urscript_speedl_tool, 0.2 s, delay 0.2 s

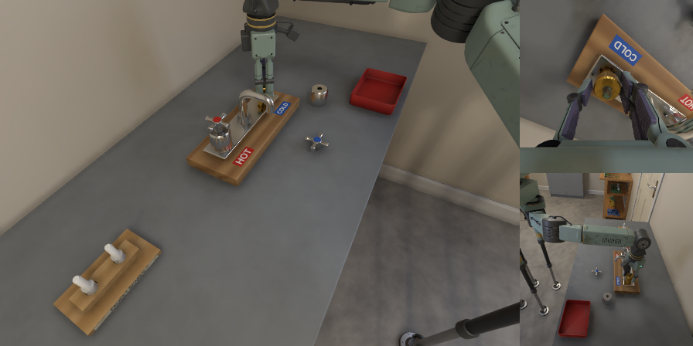R -5 400 632, 0 100 0, 10 0 -100, 46. Base. Camera 1243, -3 77 64, 100 3 0

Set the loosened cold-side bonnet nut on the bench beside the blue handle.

speedl(in_tool([0.001, 0.002, 0.000, -0.01, 0.00, -0.45]), a=5)
rq_move(191)
set_base([0.000, 0.000, 0.00])
